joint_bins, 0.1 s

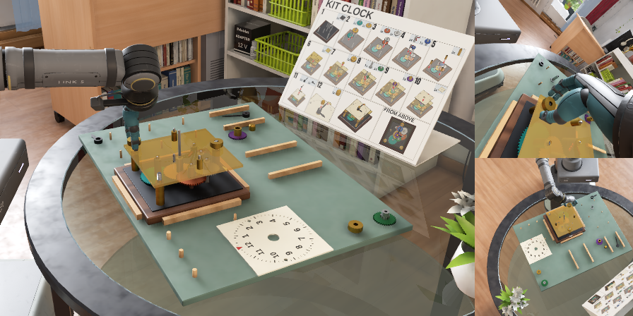R joints -112 -55 -98 87 -18 83 -89, 452 -31 100, 0 0 -100, -17 99 0, 33, tips 13 17 105, 20 63 106, 6 63 105. Torso joints 229. Base. Camera 574 -1083 649, 7 87 -49, 100 -6 3

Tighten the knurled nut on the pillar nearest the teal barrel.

128 128 128 128 128 128 128 79 128 131 128 128 125 128 128 125 128 128 128 128 128
